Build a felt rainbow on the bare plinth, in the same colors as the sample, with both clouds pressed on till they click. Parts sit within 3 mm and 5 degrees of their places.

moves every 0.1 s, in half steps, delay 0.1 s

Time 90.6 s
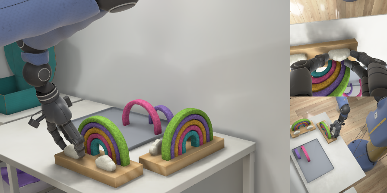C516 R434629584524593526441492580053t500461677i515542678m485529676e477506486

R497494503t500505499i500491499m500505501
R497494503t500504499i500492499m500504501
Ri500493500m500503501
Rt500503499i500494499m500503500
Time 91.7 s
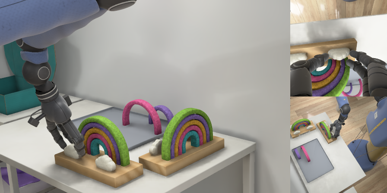C516 R434628584524593527441492580059t500458676i515543679m485535678e477505486

Rt500488500i500511500m500516500
Rt500490500i500507499
hold
Ri500501500
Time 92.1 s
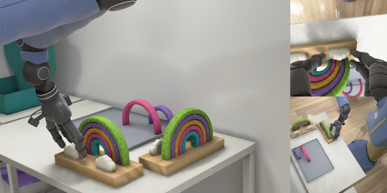C516 R434628584524593527441492580081t500447677i515552678m485549678e477505486

R496494501
R494478500499500501500
R493456495497500503500
R490432492494500505500e481444471
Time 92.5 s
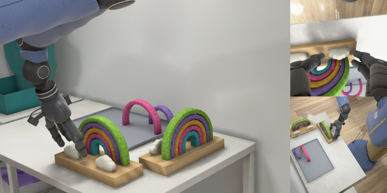C516 R434625584523594526441492580083t500447676i515552678m485551678e476501485

R486414491493500507500e473428468
R486406491493500507500e469428463
R488410490493500507500e469436460
R490426492494500505500
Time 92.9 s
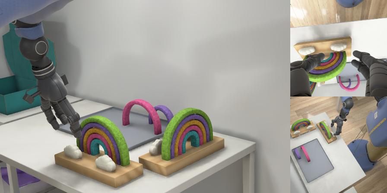C516 R432607581520596522441494581083t500447676i515552678m485551678e470485479

R492448497496500504500
R496474498
R499490501
hold
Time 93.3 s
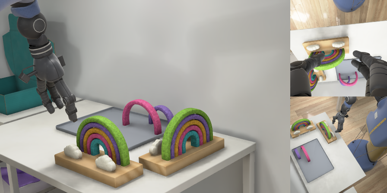C516 R431599580517597519442494581083t500447676i515552678m485551678e467481476

hold
hold
hold
hold
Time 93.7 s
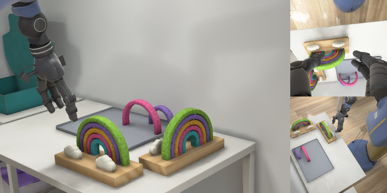C516 R431599580517597519442494581083t500447676i515552678m485551678e467481476

hold
hold
hold
hold
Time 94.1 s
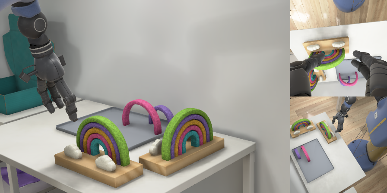C516 R431599580517597519442494581083t500447676i515552678m485551678e467481476

done
